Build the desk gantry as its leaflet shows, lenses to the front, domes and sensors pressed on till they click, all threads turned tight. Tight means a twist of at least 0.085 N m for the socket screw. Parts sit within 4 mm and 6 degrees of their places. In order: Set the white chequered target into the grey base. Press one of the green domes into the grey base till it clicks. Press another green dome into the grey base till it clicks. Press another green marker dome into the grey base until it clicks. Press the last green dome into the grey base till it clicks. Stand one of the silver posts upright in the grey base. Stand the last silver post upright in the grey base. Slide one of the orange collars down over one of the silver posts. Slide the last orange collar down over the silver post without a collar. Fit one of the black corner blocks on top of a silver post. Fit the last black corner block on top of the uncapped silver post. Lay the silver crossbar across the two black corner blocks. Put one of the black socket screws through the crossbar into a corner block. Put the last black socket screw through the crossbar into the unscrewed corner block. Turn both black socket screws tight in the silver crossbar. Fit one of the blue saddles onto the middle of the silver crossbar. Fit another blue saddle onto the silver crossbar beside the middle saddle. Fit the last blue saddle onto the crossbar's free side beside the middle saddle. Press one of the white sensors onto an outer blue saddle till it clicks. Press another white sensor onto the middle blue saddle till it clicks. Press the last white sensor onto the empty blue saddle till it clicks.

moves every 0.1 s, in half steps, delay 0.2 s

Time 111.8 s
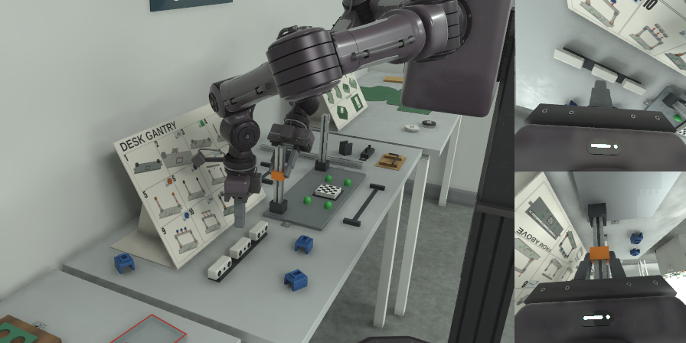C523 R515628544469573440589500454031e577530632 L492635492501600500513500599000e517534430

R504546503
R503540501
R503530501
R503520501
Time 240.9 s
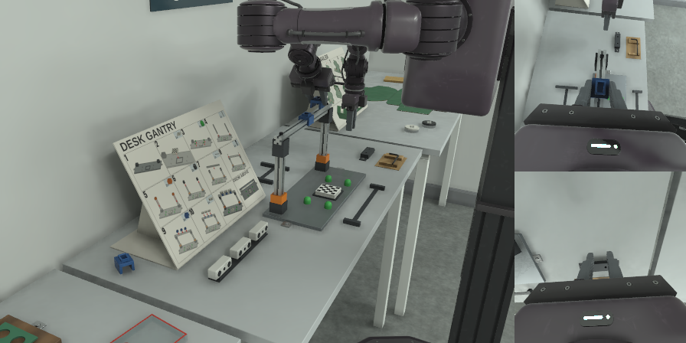C523 R584635670500600500546500589024e645527650 L545594603530577557589500454031e502528493

L501510497
L501510497
L501510497
L501510497
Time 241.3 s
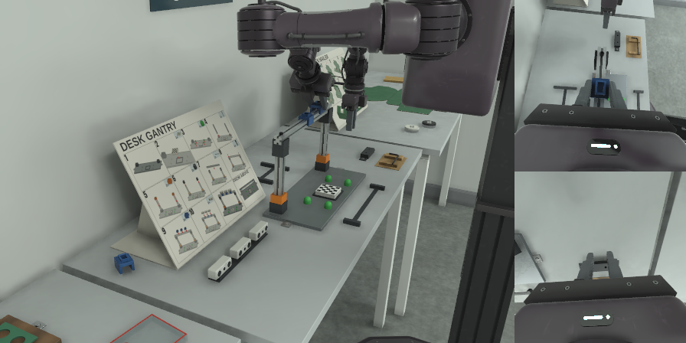C523 R584635670500600500546500589024e645527650 L546598604530576557588500453031e503531493

L500510496
L501506497
L501504497
hold
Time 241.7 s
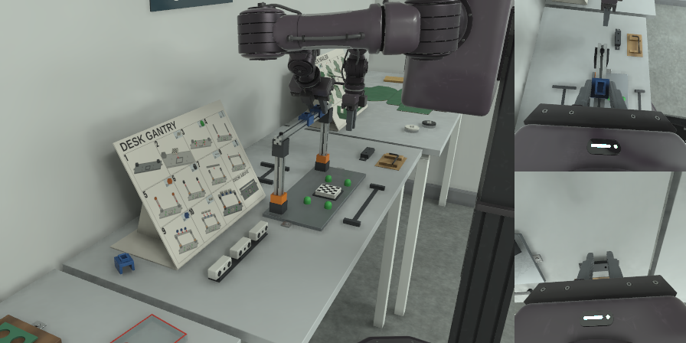C523 R584635670500600500546500589024e645527650 L546600603530576557588500453031e503532493

hold
L503502496500500500529
hold
hold
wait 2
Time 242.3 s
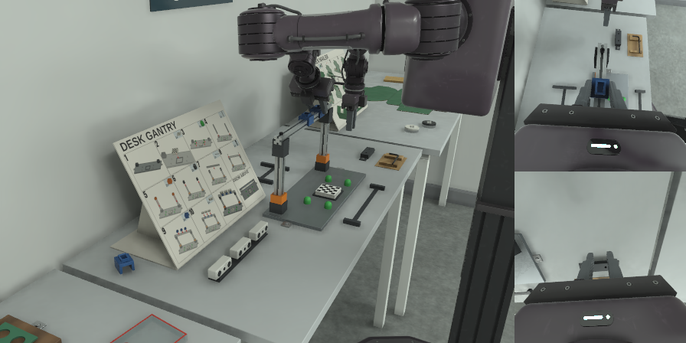C523 R584635670500600500546500589024e645527650 L546600603530576557588500453033e503532493

L501498497
hold
hold
L499494494
L496488488
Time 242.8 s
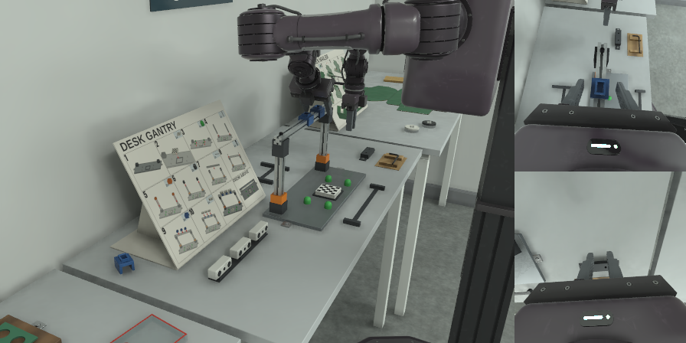C523 R584635670500600500546500589024e645527650 L546601603530576557588500453060e503533493

L489478479
L481466467498504501500e493472474
L470462455496512505500e492458471
L457464441491520509500
